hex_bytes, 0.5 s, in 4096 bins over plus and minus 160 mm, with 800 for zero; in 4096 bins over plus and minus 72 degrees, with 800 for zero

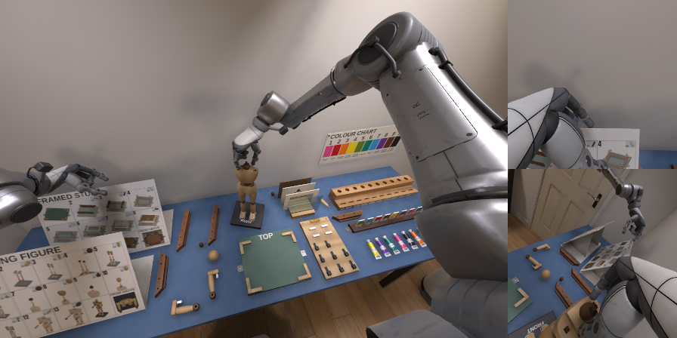R -28 465 537, 0 100 0, -92 0 -39, 24, tips 14 22 134, 16 79 135, 7 47 80, -11 43 71. L -505 463 430, 51 81 27, 49 -2 -87, 34, tips 13 -16 134, 17 -86 136, 7 -47 80, -11 -43 71. Base. Head -13 42. Camera 804, 0 67 74, 100 0 0

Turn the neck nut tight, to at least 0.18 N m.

7FD7FB803800800800FFF8098487FD8087827F88008008008008008008047FD804800800800AAD800800800800800800800800800800800800800800800800800
